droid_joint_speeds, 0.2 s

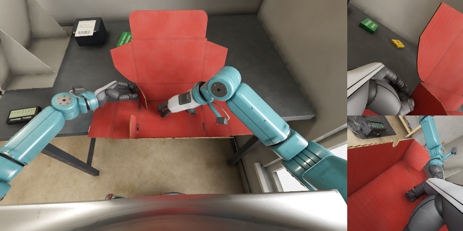R joints 32 20 -41 107 50 -75 -47, 430 -33 864, 26 1 -97, -1 100 0, 96, tips 16 -10 124, 21 105 124, 4 105 125. L joints 26 36 -34 82 113 -38 12, 502 120 887, -14 -97 -21, -97 9 22, 6, tips 17 -41 120, 20 -62 123, 4 -62 123. Torso joints 329. Base. Camera 125 -3 1369, 51 -2 -86, -4 -100 0

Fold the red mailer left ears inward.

[0.00, 0.00, 0.00, 0.00, 0.00, 0.00, 0.00, 0.12, 0.000, 0.000, 0.000, 0.000, 0.000, 0.000, 0.000, 0.000, 0.000, 0.00, 0.04, 0.15, -0.17, 0.14, -0.22, -0.17, 0.86, -0.004, 0.038, 0.007, -0.001, -0.032, 0.002, 0.000, -0.033, -0.001, 0.000, 0.000, 0.000, 0.00]
